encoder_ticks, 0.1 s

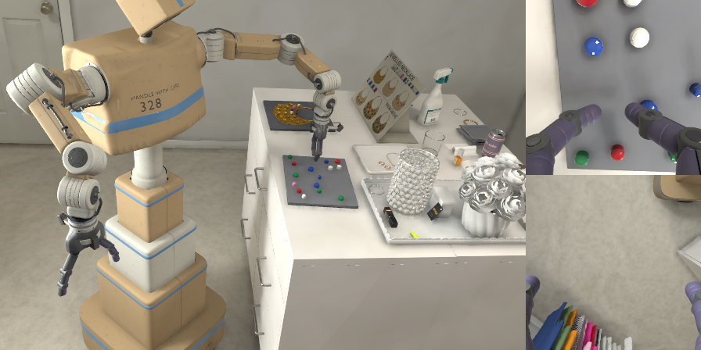R joints -47 138 11 79 -48 37 30, 405 -525 176, 0 0 -100, 0 100 0, 126, tips 0 -74 146, 0 74 147. L joints 90 57 -106 75 -74 4 -117, 396 485 58, 0 0 -100, 70 -71 0, 20, tips 0 19 146, 0 -18 147. Torso joints 625. Base. Camera 1188 -994 1071, -47 68 -56, 78 62 9
1512,3614,2177,2952,1500,2474,2387,126,0,-74,146,0,74,147,3068,2699,839,2906,1208,2091,720,20,0,19,146,0,-18,147,625,0,0,2048

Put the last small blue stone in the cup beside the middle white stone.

1515,3614,2176,2952,1498,2477,2386,126,0,-74,146,0,74,147,3088,2582,783,2818,1234,2142,718,20,0,19,146,0,-17,146,623,0,0,2048
